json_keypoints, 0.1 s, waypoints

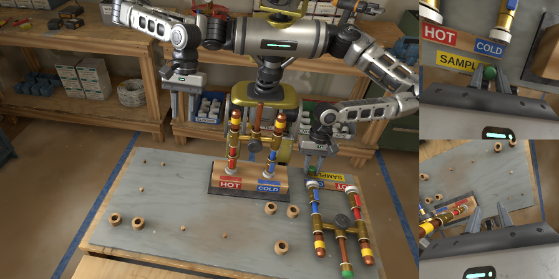R 405 -270 264, 29 -4 -96, -14 -99 0, 35. L 358 149 30, 24 0 -97, -2 -100 0, 26. Base. Camera 1016 -125 739, -73 -8 -67, -12 99 0
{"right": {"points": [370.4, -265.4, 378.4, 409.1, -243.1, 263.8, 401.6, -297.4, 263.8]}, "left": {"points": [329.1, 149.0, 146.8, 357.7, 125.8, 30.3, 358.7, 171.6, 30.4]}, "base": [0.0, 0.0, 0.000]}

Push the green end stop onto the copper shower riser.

{"right": {"points": [370.2, -266.0, 378.5, 408.8, -243.4, 263.8, 401.7, -297.7, 263.8]}, "left": {"points": [328.3, 149.6, 186.5, 357.9, 138.7, 70.3, 358.6, 158.7, 70.4]}, "base": [-0.1, -0.1, 0.000]}
